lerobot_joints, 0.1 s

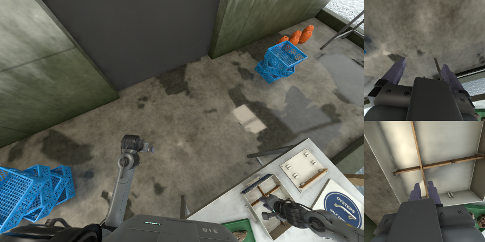R joints 27 97 -105 120 -13 -23 150, 88 -474 63, 0 0 -100, -83 -56 0, 22. L joints -22 1 -1 123 4 -101 -2, 304 246 109, 0 0 -100, 0 -100 0, 94. Torso joints 612. Base. Camera 216 6 869, 37 4 -93, 10 -100 0
{"right_j1.pos": 27.3, "right_j2.pos": 96.7, "right_j3.pos": -105.0, "right_j4.pos": 119.7, "right_j5.pos": -13.4, "right_j6.pos": -23.3, "right_j7.pos": 149.5, "right_grip.pos": 24, "left_j1.pos": -21.7, "left_j2.pos": 1.3, "left_j3.pos": -1.4, "left_j4.pos": 122.9, "left_j5.pos": 3.6, "left_j6.pos": -101.2, "left_j7.pos": -1.7, "left_grip.pos": 100, "t1.pos": 611.8, "forward.pos": 0.0, "left.pos": 0.0, "turn_left.pos": 0.0}

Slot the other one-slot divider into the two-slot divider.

{"right_j1.pos": 28.7, "right_j2.pos": 103.2, "right_j3.pos": -101.6, "right_j4.pos": 122.2, "right_j5.pos": -18.3, "right_j6.pos": -19.4, "right_j7.pos": 149.4, "right_grip.pos": 43, "left_j1.pos": -21.6, "left_j2.pos": 1.3, "left_j3.pos": -1.5, "left_j4.pos": 122.9, "left_j5.pos": 3.6, "left_j6.pos": -101.3, "left_j7.pos": -1.6, "left_grip.pos": 100, "t1.pos": 611.7, "forward.pos": -0.1, "left.pos": -0.1, "turn_left.pos": 0.0}
